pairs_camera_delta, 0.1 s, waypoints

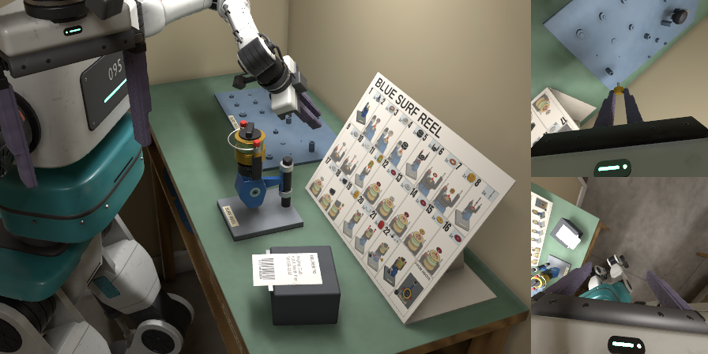R -204 -28 660, -1 83 56, -78 35 -52, 128. L 115 -137 1345, 51 40 76, -1 -88 47, 20. Base. Camera 757, 1 -83 -56

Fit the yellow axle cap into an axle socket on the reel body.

R: position x=+0 y=+0 z=+1 rotation rx=+0.0 ry=-0.2 rz=+0.0 | L: position x=+3 y=+13 z=-26 rotation rx=+3.1 ry=-0.3 rz=+4.3 grip=-20 | base forward=+0 left=+0 turn_left=+0.0
